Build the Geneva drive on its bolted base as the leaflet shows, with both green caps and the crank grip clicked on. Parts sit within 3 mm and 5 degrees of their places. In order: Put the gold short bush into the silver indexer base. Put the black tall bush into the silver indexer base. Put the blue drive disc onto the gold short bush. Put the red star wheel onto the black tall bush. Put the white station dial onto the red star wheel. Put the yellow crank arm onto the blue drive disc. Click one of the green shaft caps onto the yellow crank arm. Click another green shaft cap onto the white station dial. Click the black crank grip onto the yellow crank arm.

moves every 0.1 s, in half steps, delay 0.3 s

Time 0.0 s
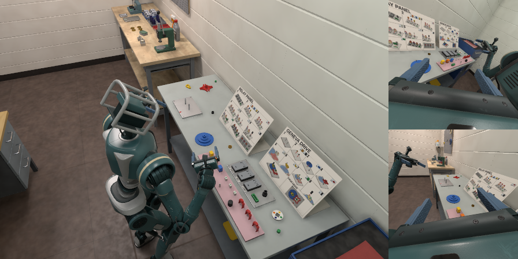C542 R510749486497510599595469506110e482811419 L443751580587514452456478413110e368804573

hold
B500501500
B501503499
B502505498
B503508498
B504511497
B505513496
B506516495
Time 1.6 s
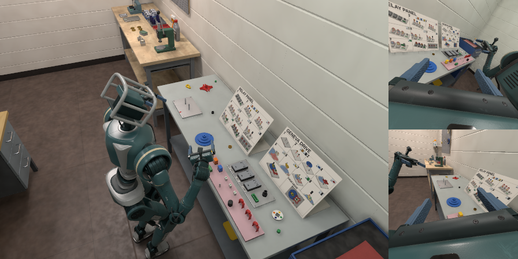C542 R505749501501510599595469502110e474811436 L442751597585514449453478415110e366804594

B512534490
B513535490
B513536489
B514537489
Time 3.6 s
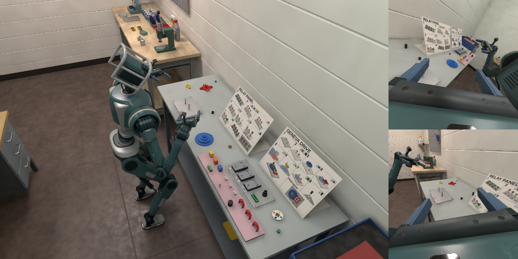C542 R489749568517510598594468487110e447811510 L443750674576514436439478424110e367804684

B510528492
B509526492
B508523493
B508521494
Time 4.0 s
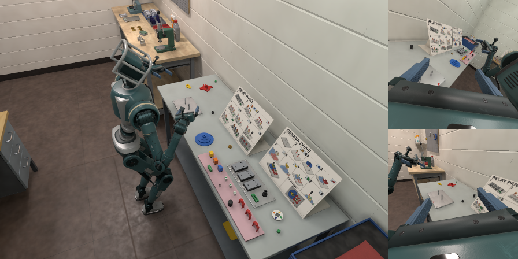C542 R488749580520510597594469484110e444811522 L444750687574514434437478425110e369804699

B507519494
B506516495
B505514496
B504512497
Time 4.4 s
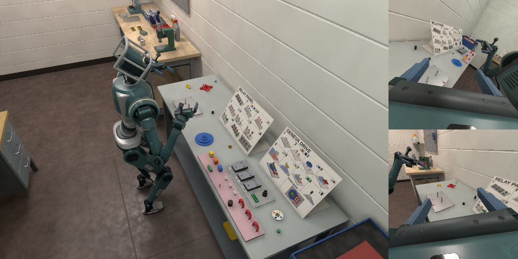C542 R487749589522510597593469482110e442811531 L445750696572514432436478427110e370804709

B503509497
B502506498
B501504499
hold
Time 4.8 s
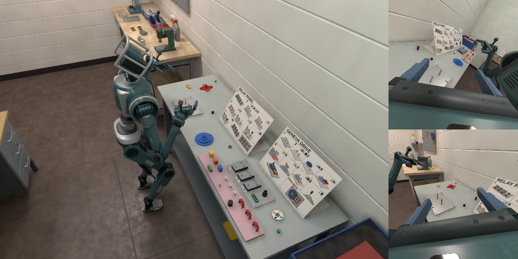C542 R486749594523510597593469481110e441811536 L446751702572514432435478427110e371804715

hold
hold
hold
hold
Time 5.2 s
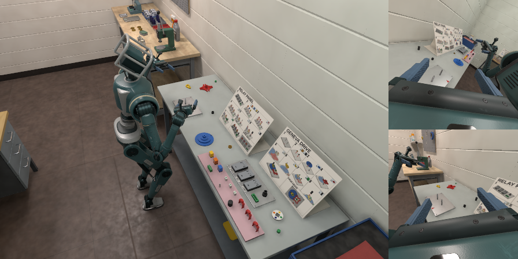C542 R486749595523510597593468481110e441811537 L446751703571514431435478428110e371804716

R500488500500500500460
R502472499500500500460
R500446500500500500460
R498424501500500500460
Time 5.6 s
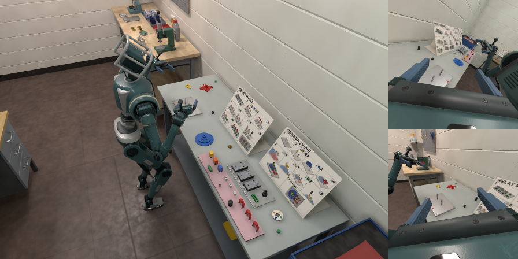C542 R486749595523510597593469481110e442810537 L446751703571514431435478428110e371804716

R502408499500502500460
R509404497499504503467
R529434487491514505500
R552474479484526510500
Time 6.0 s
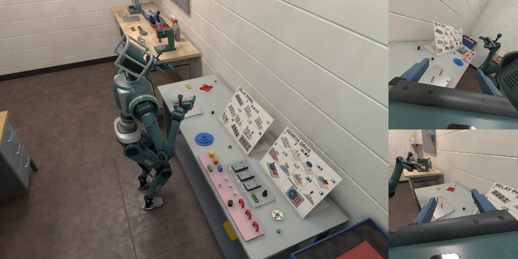C542 R486735595524511597593469481075e458799528 L446751703571514431435478428110e371805716

R564520477481530513500
R568554476480532516500
R567572474481532517500
R565574473483532517500
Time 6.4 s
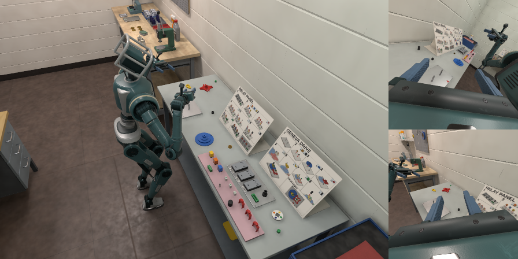C542 R494724592536521591591472471047e465783517 L446750703571514431435478428110e371805716

R565576473483532517500
R565576473481532519500e485500486
R564578471482532521500
R562576472484530521500
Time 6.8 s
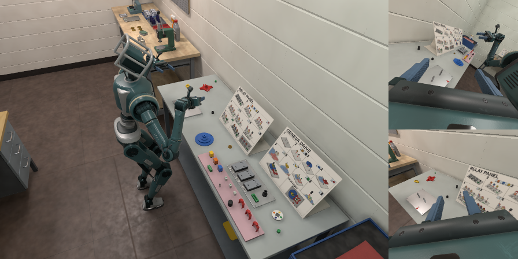C542 R509740586552538577586478453047e459784513 L446751703571514431435478428110e371804716

R562574472486530520500
R562574472487530522500
R560574472487528522500
R558574473489528523500
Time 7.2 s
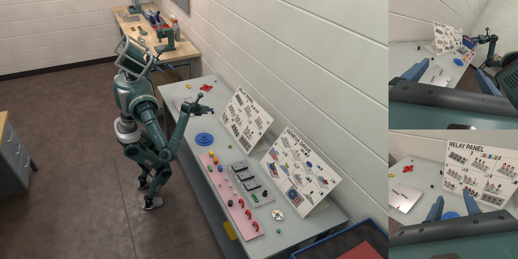C542 R523757580560555558576484437047e458782510 L446750703571514431435478427110e371804716

R558572473491528522500e522496513
R558572473492528524500e528500520
R556574474492528524500e530500525
R555574474492526524500e532504531
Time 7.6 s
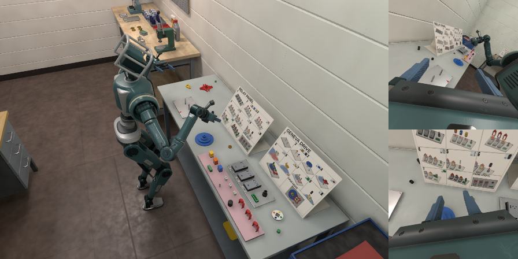C542 R536773573560570539563490423047e461780511 L446750703571514431435478427110e371804716

R555576476494526525500
R553578477496526525500
R546578479499522520500
R535572485499516515500
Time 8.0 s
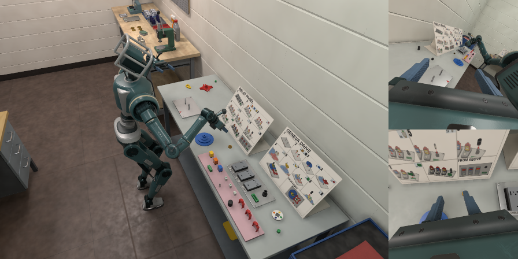C542 R550792567550584521545496411047e468780517 L446751703571514431435478427110e371805716

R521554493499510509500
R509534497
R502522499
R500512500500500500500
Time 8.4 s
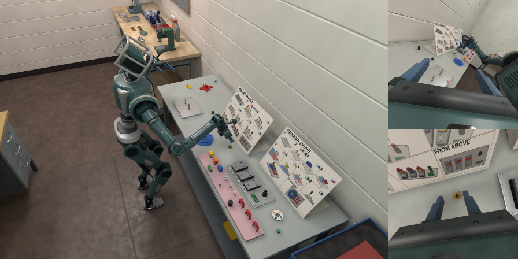C542 R558806563541590514533500406047e472782524 L446750703571514431435478427110e371805716

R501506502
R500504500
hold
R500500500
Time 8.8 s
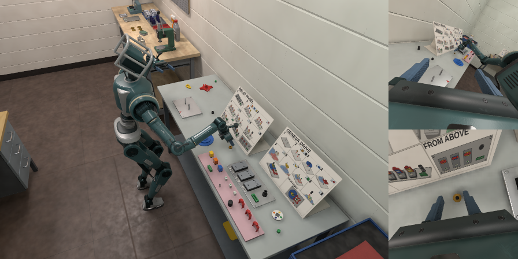C542 R558810563541590514532500405047e472783524 L446751703571514431435478428110e371805716

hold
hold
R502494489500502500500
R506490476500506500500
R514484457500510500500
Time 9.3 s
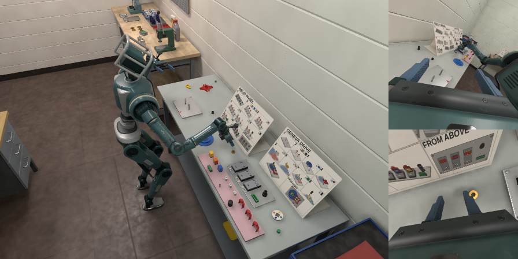C542 R558811563541590514533500405047e472783524 L446751703571514431435478428110e371805716

R518482445500510500500e501488491
R515488452500508500500
R508500469500506500500
R505506485
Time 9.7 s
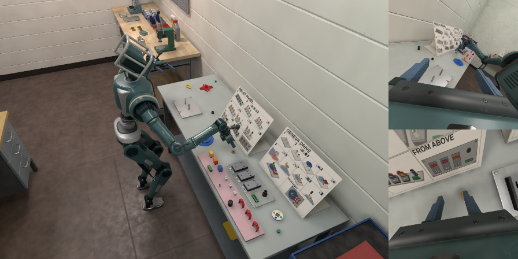C542 R561807555542590512527500404047e472781522 L446750703571514431435478428110e371804716

R502508495500502500500
R500508500
hold
hold
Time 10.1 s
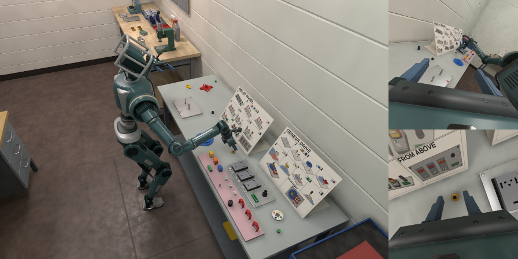C542 R562808550542590510524500403047e471781521 L446751703571514431435478428110e371804716

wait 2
R501512502
R501524502500500500490
R500536500
R500542500499500498491
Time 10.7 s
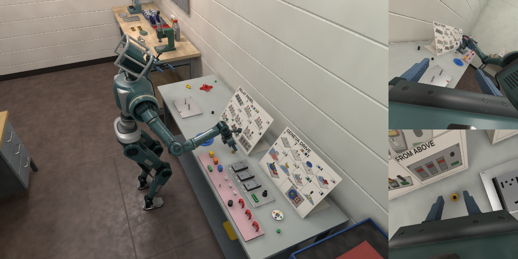C542 R562809550542590510524500403047e471781521 L446751703571514431435478428110e371804716

R500536500
R500522500
R500510500
hold
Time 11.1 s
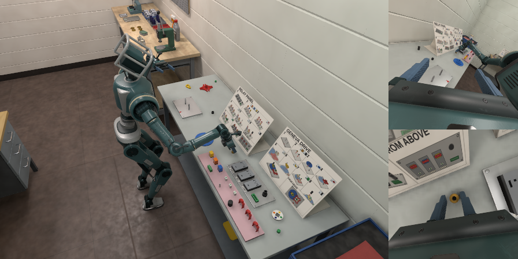C542 R562817551543590510524500403033e469784522 L446751703571514431435478428110e371804716

hold
R500500500500500500467
hold
hold
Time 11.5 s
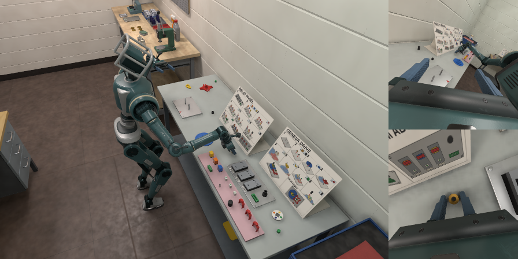C542 R562819551543590510524500403033e469784522 L446751703571514431435478428110e371804716

hold
hold
hold
R499488503
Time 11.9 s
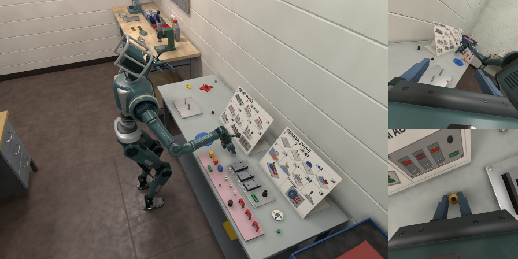C542 R562819551543590510524500403024e469784522 L446751703571514431435478428110e371804716

R496472506
R487454522502496499500
R474446541503494501500
R461456563501490502500e503504508
R450470579498488501500e500514513
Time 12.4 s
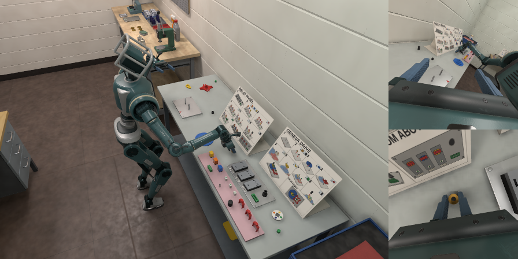C542 R561815552543590510524500403024e469783521 L446751703571514431435478428110e371804716

R444482588500486500500e499516515
R443490590501486502500e502516518
R443494590501486502500e505518526
R441492591500486500500
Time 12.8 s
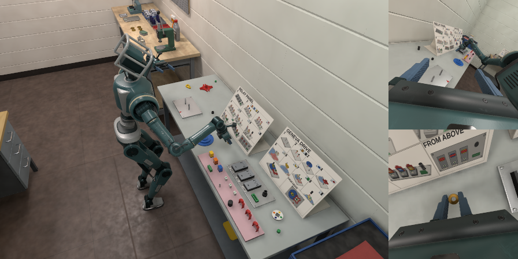C542 R552806567542590514532499405024e470785523 L446751703571514431435478428110e371804716

R441490591500486500500
R443492590501486502500
R445492590501484502500
R443492590500484500500e522502537
